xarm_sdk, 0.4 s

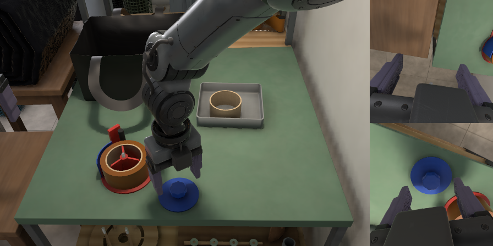R 334 -396 838, 0 1 -100, -50 87 0, 75. L 392 -27 971, 0 0 -100, 0 -100 0, 94. Camera -97 -463 1397, 73 7 -68, 4 -100 -6
right.set_servo_cartesian([333.6, -396.1, 838.1, 179.7, 0.1, -150.1])
right.set_gripper_position(677)
left.set_servo_cartesian([392.0, -27.1, 970.7, -180.0, 0.0, 0.0])
left.set_gripper_position(850)

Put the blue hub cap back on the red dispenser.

right.set_servo_cartesian([334.0, -397.0, 808.5, 179.8, 0.1, -150.1])
right.set_gripper_position(421)
left.set_servo_cartesian([391.8, -27.2, 970.6, -180.0, 0.0, 0.0])
